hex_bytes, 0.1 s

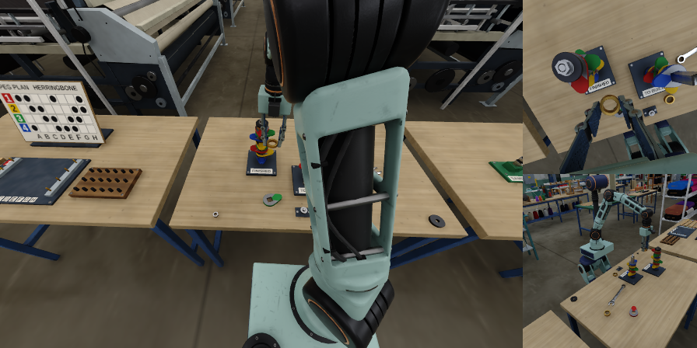R 40 423 492, 0 100 0, 99 0 -13, 40. Base. Camera 1488, 0 78 62, 100 0 0

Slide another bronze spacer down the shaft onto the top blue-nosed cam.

8639137627F48068CCBB7800800800
